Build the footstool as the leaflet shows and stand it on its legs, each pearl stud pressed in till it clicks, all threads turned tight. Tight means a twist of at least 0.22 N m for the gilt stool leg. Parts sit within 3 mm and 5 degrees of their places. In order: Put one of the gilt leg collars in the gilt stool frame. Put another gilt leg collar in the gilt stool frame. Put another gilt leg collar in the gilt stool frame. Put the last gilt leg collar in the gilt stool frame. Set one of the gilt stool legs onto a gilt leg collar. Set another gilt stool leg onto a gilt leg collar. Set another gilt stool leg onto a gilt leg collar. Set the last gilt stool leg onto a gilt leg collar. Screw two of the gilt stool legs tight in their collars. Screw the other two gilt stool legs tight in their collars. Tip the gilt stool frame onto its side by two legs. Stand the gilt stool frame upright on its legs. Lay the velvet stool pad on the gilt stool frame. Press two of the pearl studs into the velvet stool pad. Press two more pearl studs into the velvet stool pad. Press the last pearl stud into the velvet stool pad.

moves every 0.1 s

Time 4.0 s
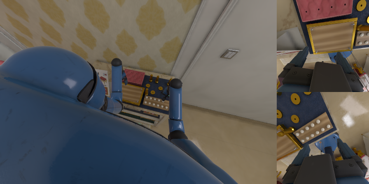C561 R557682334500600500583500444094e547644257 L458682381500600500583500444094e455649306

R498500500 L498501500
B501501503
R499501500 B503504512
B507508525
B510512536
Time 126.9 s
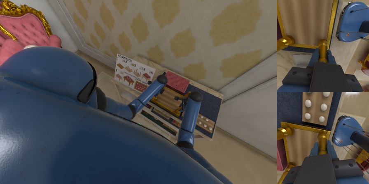C561 R590691317500600500479500402028e562649243 L541691350500600501438500421028e484649296

R500501501500559500500 L502501499499559499500
R500501501500559500500 L502501498499559499500
R500501501501559500500 L502501498500559500500
R500501501501559500500 L502501498500559500500
R500501501501555500510 L501501498499555500510
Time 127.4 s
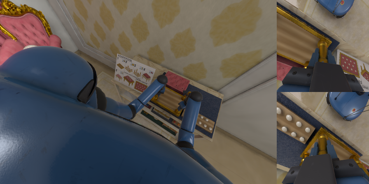C561 R590691316500600500401500488028e562649243 L541691350500600501405500532028e484649296

R500501501501534500508 L501501498499535500508
R500501501500512499500
hold
hold
hold
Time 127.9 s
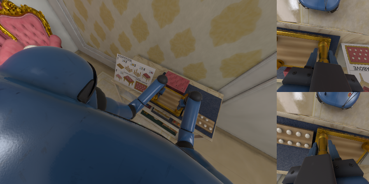C561 R590691317500600500402501518036e562649244 L542691350500600500419500559036e484649296

hold
hold
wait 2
R500501500500475500500 L500501500500476500500
R500501500500451501500 L500501500500451500500
R500501500500443501500 L500501500500442500500
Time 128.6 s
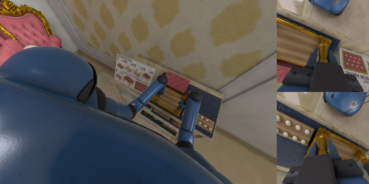C561 R590691317500600500402500482036e562649244 L542691350500600500403500526036e484649296

R500501500500442500500 L500501500500442500500
R500501500500441500500 L500501500500441500500
R499501500500441500500 L500501500500441500500
R500501500500441500500 L500501500500442500500
R500501499500442500500 L500502500500442500500
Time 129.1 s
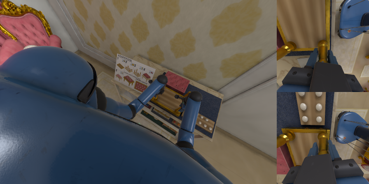C561 R590691317500600500473500404036e562649243 L542691350500600500434500425036e484649296

R500501499500442500500 L500502500500441500500
R500501500500441500500 L500501500500441500500
R500501500500441500500 L500501499500442500500
R500501500500442500500 L499501499500442500500
R500501500499442500500 L499501500499441500500
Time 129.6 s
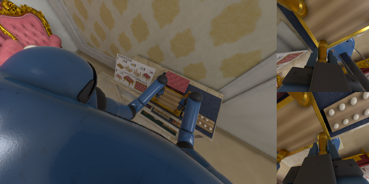C561 R590691317500600501575500433036e562649243 L542691350500600501538500408036e484649296

R500501500499441500500 L500501500499441500500
R499501500500441500500 L500501500500442500500
R500501500500442500500 L500501500500442500500
R500501500500442500500 L500501500500442500500
R500501500500441500500 L500501500500441500500
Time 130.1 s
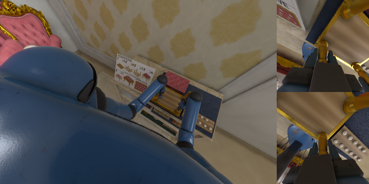C561 R590691317500600500593500538036e562649243 L541691350500600500600500494036e484649296

R500501500500442500500 L500501500500441500500
R500501500500442500500 L500501500500442500500
R500501500500441500500 L500501500500442500500
R500501500500445500464 L500501500500445500464
R500501500500465500500 L500501500500464500500
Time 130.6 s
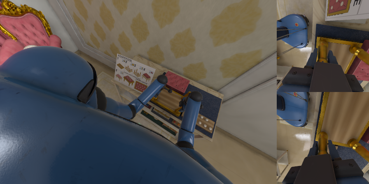C561 R590691317500600500509500600036e562649243 L541691350500600500551500586036e484649296

R500501500500489500500 L500501500500489500500
R500501500500519500500 L500501500500520500500
R500501500500544500500 L500501500500545500500
R500501500500555500500 L500501500500555500500
R500501500500557500500 L500501500500556500500
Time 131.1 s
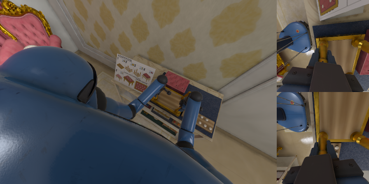C561 R590691317500600500550500587028e562649244 L541691350500600500583500556029e484649296

R500501500500557499500 L501501500500557500500
R500501500500557499500 L501501500500557500500
R500501501500557500500 L501501500500557500500
R500501501500556500500 L501501501500556500500
R500501501501556500500 L501501501500556500500
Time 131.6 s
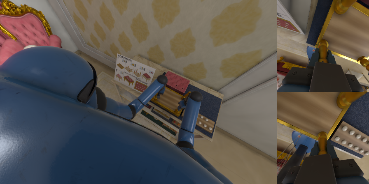C561 R590691317500600500600500497028e562649244 L541691350500600500589500454029e484649296

R500501501501557500500 L502501500500557500500
R500501500500557500500 L502501500500557500500
R500501500500557500500 L502501500500557500500
R500501501500557500500 L502501500500557500500
R500501501500557500500 L502501500500557499500
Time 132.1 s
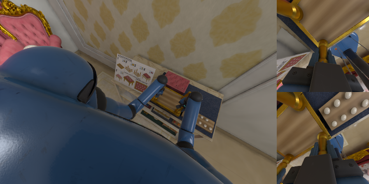C561 R590691317500600500544500410028e562649243 L541691350499600500501500400029e484649296

R500501501500556500500 L502501499500557499500
R500501501500556500500 L502501499499557500500
R500501501500557500500 L502501499499557500500
R500501500500557500500 L502501499499557499500
R500501501500556500500 L502501499499557499500
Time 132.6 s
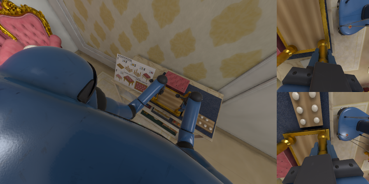C561 R590691317500600500442500419028e562649243 L541691350500600500412500452029e484649296

R500501501500556500500 L502501498500556500500
R500501501500557500500 L502501498500557500500
R500501501500553500510 L501501498499553500510
R500501501500533500508 L501501498499533500508
hold
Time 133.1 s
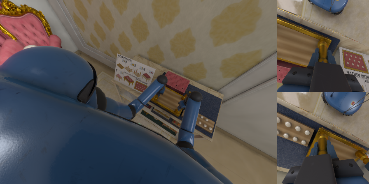C561 R590691317500600500400500498032e562649243 L541691350500600501409500541029e484649296

R500501500500502500500 L501501498499502500500
hold
hold
hold
hold
R500501500500475500500 L500501500500475500500
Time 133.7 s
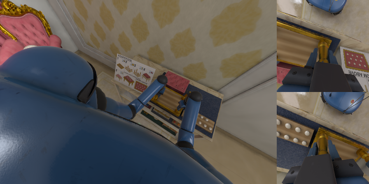C561 R590691317500600500400500499036e562649243 L542691350500600500410500543037e484649296

R500501500500450500500 L500501500500450500500
R500501500500442500500 L500501500500442500500
R500501500500442500500 L500501500500442500500
R500501500500441500500 L500501500500442500500
R499501500500441500500 L500501500500441500500
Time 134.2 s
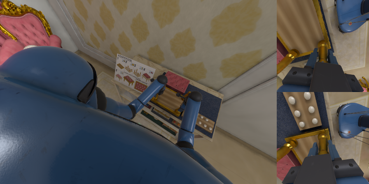C561 R590691317500600500450500413036e562649243 L542691350500600500417500444037e484649296

R499501500500442500500 L500501500500441500500
R500501500500442500500 L500501500500442500500
R500501499500441500500 L500501500500442500500
R500501499499442500500 L500501500500442500500
R500501500499442500500 L499501500500441500500
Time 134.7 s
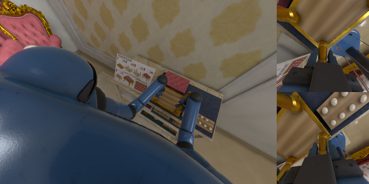C561 R590691317500600500555500417036e562649243 L542691350500600501514501401037e484649296

R500501500500441500500 L499501500499441500500
R500501500500441500500 L500501500499442500500
R500501500500442500500 L500501500500442500500
R500501500500442500500 L500501499500441500500
R500501500500442500500 L500501499500441500500
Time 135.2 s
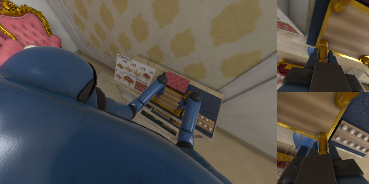C561 R590691317500600501600500502036e562649243 L541691350500600500591500459037e484649296

R500501500500441500500 L500501500500442500500
R500501500500441500500 L500501500500442500500
R500501500500442500500 L500501500500442500500
R500501500500442500500 L500501500500441500500
R500501500500442499500 L500501500500441500500
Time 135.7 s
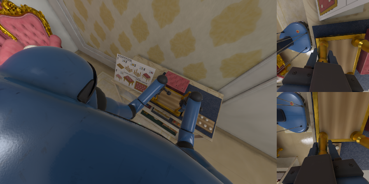C561 R590691317500600500532500595036e562649243 L541691350500600500570500572037e484649296

R500501500500445499464 L500501500500446500464
R500501500500464500500 L500501500500465500500
R500501500500489500500 L500501500500489500500
R500501500500521500500 L500501500500520500500
R500501500500546500500 L500501500500546500500
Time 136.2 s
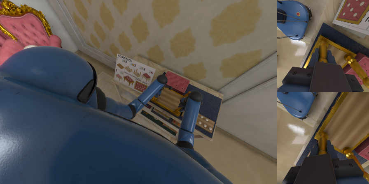C561 R590691317500600500492500600029e562649243 L541691350500600500536500593029e484649297

R500501500500557500500 L500501500500557500500
R500501500500559500500 L500501500500559500500
R500501500500559500500 L500501500500559500500
R500501500500559500500 L501501501500559500500
R500501500500559500500 L501501501500559500500
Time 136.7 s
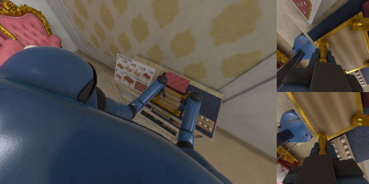C561 R590691317500600500586500552029e562649243 L541691350500600500600500510029e484649296

R500501500500559500500 L501501501500559500500
R500501500500559500500 L501501501500559500500
R500501500500559500500 L502501501500559499500
R499501500500559500500 L502501501500559499500
R499501500500559500500 L502501500500559499500
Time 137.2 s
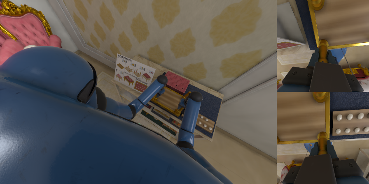C561 R590691317500600500584500445029e562649243 L541692350499600500552500415029e484649296

R499501500500559500500 L502501500500559499500
R499501500500559500500 L502501500500559499500
R499501500500559500500 L503501500499559499500
R499501501500559500500 L503501499499559500500
R499501501500559500500 L502501499500560499500
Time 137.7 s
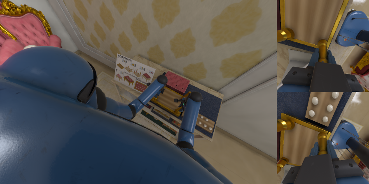C561 R590692317501600500487500401029e562649243 L541692350499600501446500416029e484649296

R499501501500558500500 L502501499499560499500
R500501501500558501500 L502501499499559500500
R500501501500557501500 L502501498500556500500
R500501501500547500500 L502501498499546500500
R500502500500534499500 L501501499499534500500
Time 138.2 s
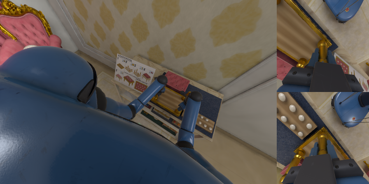C561 R590691317500600500409500459029e562649244 L542692350500600500400500503029e484649296

R500502500500523500500 L501502500500523500500
R500503499500515500500 L501502500500515499500
R500503499500508500500 L501502500500509499500
hold
hold
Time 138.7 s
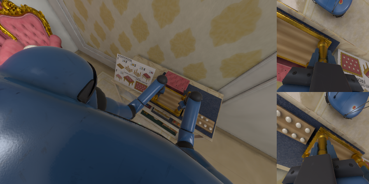C561 R590691317500600500402500483028e562649244 L541691350500600500404500527028e484649296

R500503499500510500500
R500503499500519500500
R500503499500514500500
hold
hold
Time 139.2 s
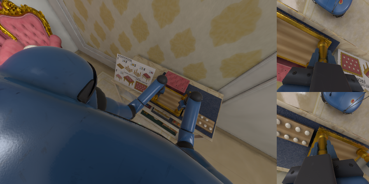C561 R590691317500600501400500499028e562649243 L541691350500600500404500527028e484649296

R500501500500500500500 L500501500500500500500
hold
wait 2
R500501500500500500514 L500501500500500500514
hold
hold
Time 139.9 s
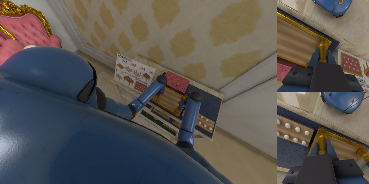C561 R590691317500600501400500499028e562649243 L541691350500600500404500527034e484649296

hold
hold
hold
R500501500500499500504 L500501500500499500504
R500496500500482500500 L501495500500481500500
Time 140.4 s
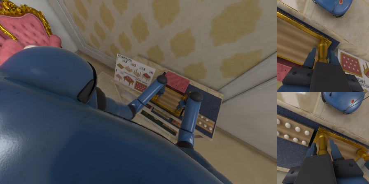C561 R590691317500600500400500495046e562649243 L541691350500600500403500523046e484649296

R500489499500458500500 L502488500500458500500
R501485500501445499500 L502484500501446498500
R501483501502442497500 L501483501501443497500
R500483501504442495500 L500483501501442494500
R500483501505442494500 L500483501502442492500
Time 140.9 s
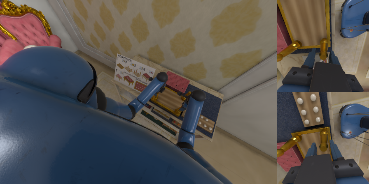C561 R590682317503600507454507412046e562649243 L542681350506600504431507428046e483649296

R500483501504442493500 L501483501502443491500
R501483502502442492500 L502483501500443489500
R503486505501443491500 L504486504497443490500
R506489509500443491500 L506490509494443492500
R509494512497443492500 L509494513493443494500
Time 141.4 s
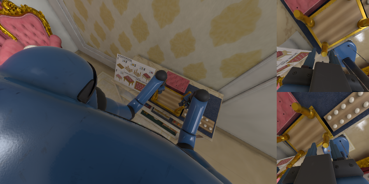C561 R592673320507599516559509420046e562649243 L544673353513598512533507406046e483650296

R510499513494443493500 L510499515492443494500
R510501514494442493500 L510501515492443495500
R510501515495442493500 L510502514491443496500
R510501514495443493500 L509501514491443497500
R509501513494442495500 L509501514492443499500
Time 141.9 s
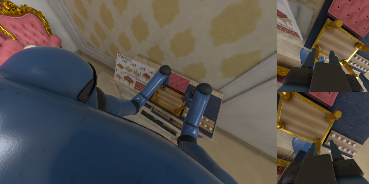C561 R598673328505599511599493516046e566645251 L549673361509599508599492486046e490646303

R509502513493442497500 L509501514493443499500
R510502513492442499500 L510502514493443499500
R510501513492442500500 L509502514493443501500
R509501513494442500500 L509501513493443504500
R509501514497442500500 L509501513495442503500
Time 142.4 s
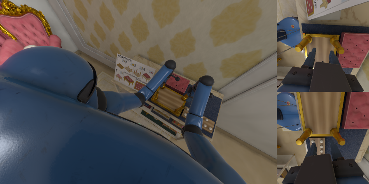C561 R603674335500600500530500595046e572638263 L554674369500600500558500582046e499638313

R510501514500442500500 L510501514499442501500
R510501514501442500500 L510501515500442500500
R510501514500443500500 L510500514500443500500
R511501516500449500500 L511501515501450500500
R511501517500458500500 L512502517501460500500
